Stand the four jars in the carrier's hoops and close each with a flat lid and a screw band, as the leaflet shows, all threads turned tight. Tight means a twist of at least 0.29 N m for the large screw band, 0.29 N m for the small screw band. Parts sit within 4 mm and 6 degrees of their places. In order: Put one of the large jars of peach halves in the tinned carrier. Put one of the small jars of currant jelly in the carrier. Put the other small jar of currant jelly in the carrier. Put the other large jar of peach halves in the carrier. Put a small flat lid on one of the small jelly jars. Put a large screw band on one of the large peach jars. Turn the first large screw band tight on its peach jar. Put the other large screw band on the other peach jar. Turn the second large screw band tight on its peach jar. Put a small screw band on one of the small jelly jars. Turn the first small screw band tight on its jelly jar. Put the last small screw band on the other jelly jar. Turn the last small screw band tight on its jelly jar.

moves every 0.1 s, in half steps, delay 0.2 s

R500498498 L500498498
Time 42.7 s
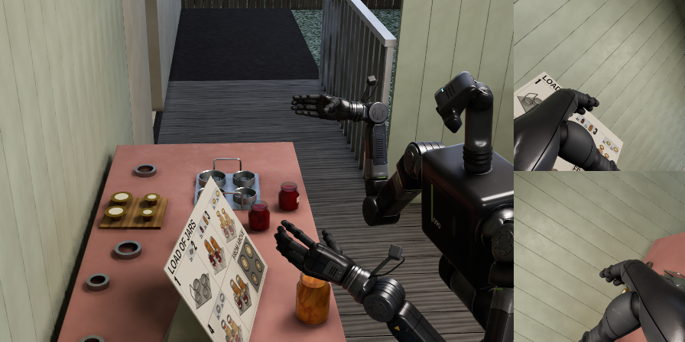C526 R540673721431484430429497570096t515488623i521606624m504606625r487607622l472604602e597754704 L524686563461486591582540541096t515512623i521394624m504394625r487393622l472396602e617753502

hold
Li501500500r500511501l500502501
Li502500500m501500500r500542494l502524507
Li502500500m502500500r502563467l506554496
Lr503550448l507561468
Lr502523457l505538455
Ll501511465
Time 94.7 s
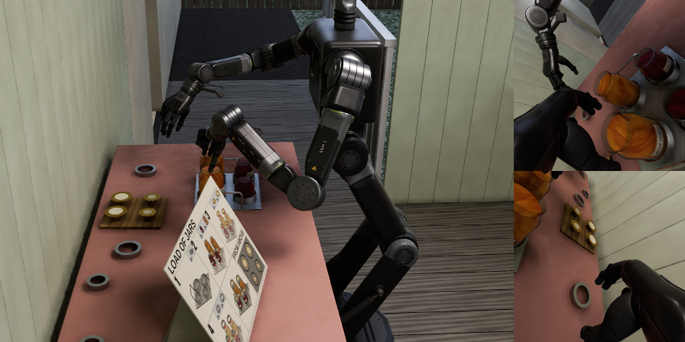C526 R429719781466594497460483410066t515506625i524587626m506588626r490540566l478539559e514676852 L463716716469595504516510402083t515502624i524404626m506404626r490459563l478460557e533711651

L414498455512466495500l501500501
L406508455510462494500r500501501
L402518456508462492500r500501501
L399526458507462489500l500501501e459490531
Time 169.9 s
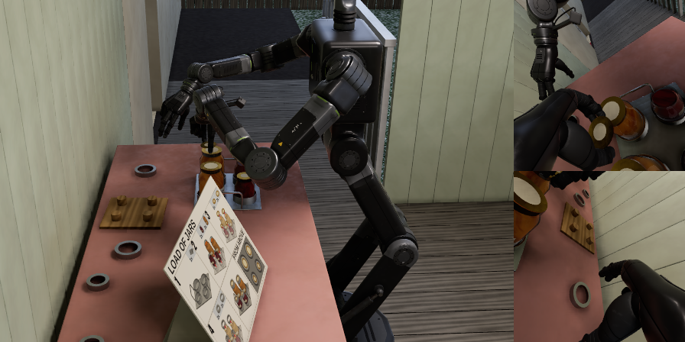C526 R428719781466594497461483410096t515488623i523605624m507606625r490541566l479539560e514676851 L468712736499600500518500402043t515483625i524425626m506424626r490460567l479461560e506693651

L589522539500508498500
L574524535500506500500
L555520528500506500500
L536514520500506500500
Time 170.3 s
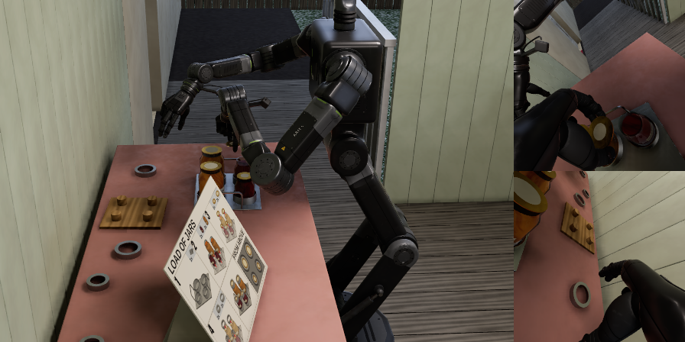C526 R428719781466594497461483410096t515488623i523605624m507606625r490541566l479539560e514676851 L484716744500600500513500401043t515483625i524425626m506424626r490460567l479461560e510697653

L520506509
L508502500
hold
hold
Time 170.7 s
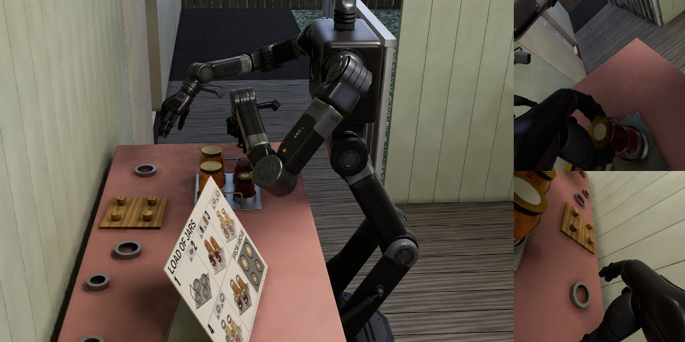C526 R428719781466594497461483410096t515488623i523605624m507606625r490541566l479539560e514676851 L491719748500600500510500400043t515483625i524425626m506424626r490460567l479461560e512700656

hold
hold
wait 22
L502514499
L502530499
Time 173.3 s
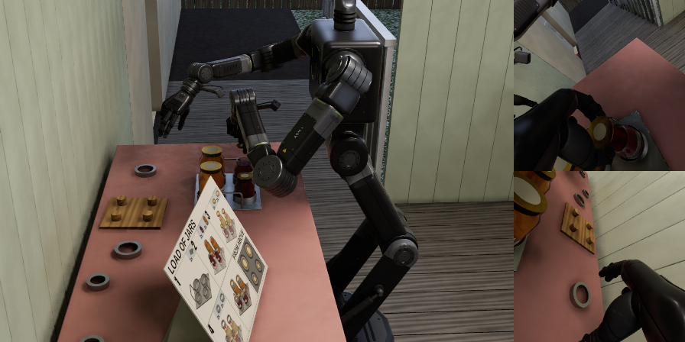C526 R428719781466594497461483410096t515488623i523605624m507606625r490541566l479539560e514676851 L490719748500600500510500400043t515483625i524425626m506424626r490460567l479461560e512700655

L503540497
L503540497
L502534499
L502526499
